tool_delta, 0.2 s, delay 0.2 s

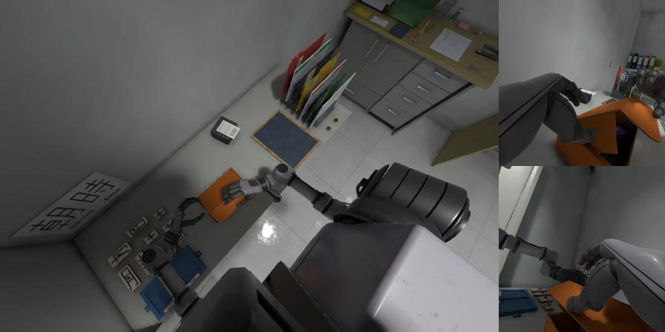R -69 713 72, -72 45 -52, -58 -81 11, 65, tips 15 7 124, 24 87 125, 5 87 125, -14 87 121, -37 88 109. L -222 763 56, 72 51 48, 28 42 -86, 54, tips 15 -12 124, 24 -80 125, 5 -81 125, -14 -82 122, -35 -81 110. Base. Camera 901, 0 95 32, 100 0 0

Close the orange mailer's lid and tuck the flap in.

R498496502499498498502t499499500i500500500m500500500r500500500l500500500 L495452495489510468501t500500500i500500500m500501499r500500500l500500500 B500500500
